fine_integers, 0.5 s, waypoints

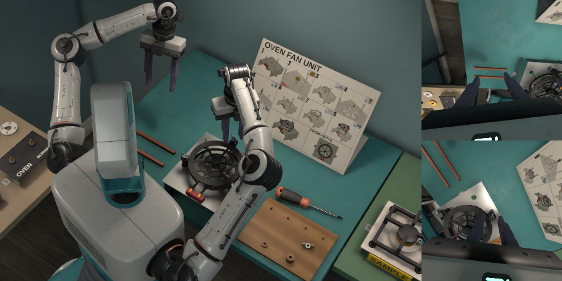R 483 31 1012, 0 0 -100, 90 -44 0, 38. L 438 309 1057, -24 -11 -97, 42 -91 0, 70. Base. Camera -348 -733 2419, 43 45 -79, 73 -69 1
48260,3083,101214,-26630,-16627,9,3755,43755,30946,105684,29882,6617,-3975,6991,0,0,0

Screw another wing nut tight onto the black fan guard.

51242,4740,101239,-25246,-18682,55,3915,43730,30970,105659,29873,6610,-3982,6991,1,0,2
